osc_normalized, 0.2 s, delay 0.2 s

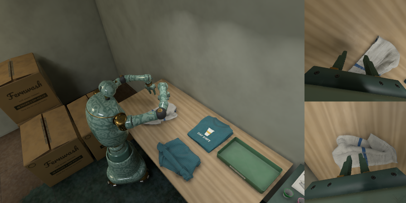R 548 -179 206, -1 0 -100, -100 0 1, 22. L 588 97 148, 11 -8 -99, 36 -92 11, 51. Base. Camera -151 -1267 1428, 34 66 -67, 81 -57 -14

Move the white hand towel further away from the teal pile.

[-0.032, -0.049, -0.003, 0.000, 0.000, 0.000, 0.60, 0.003, -0.105, -0.076, -0.010, -0.019, -0.217, 0.08, 0.000, 0.000, 0.000]
